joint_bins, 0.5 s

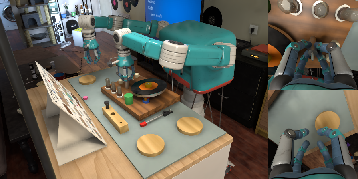R joints 103 42 -67 66 -82 103 -60, 572 -165 138, 0 0 -100, 32 -95 0, 30, tips 0 -21 123, 21 0 123, 0 22 123, -22 0 123. L joints 107 37 -74 91 -76 92 51, 463 52 97, 0 0 -100, 91 -42 0, 13, tips 0 12 123, 13 0 122, 0 -14 123, -13 0 123. Torso joints 273. Base. Camera 789 979 584, -32 -81 -49, -92 40 -6

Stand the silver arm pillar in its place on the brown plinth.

128 128 128 127 128 128 128 61 128 128 128 128 128 128 128 128 128 128 128 128 124 127 126 130 125 124 129 0 128 128 128 128 128 128 128 128 128 128 128 128 128 128 128 128
